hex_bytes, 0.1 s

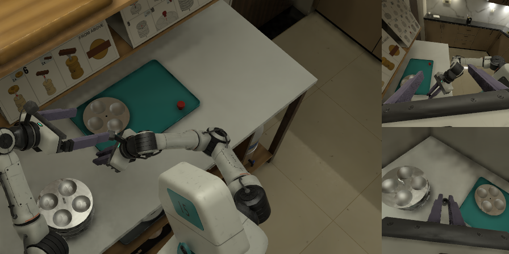R -156 1523 799, -58 79 19, 30 -1 95, 16. L -160 1187 721, 69 51 52, 69 -27 -67, 128. Base. Camera 2466, 8 85 52, 100 -10 0

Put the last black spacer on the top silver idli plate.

88F6F08088497F7795FFF800800800800800800000800800800
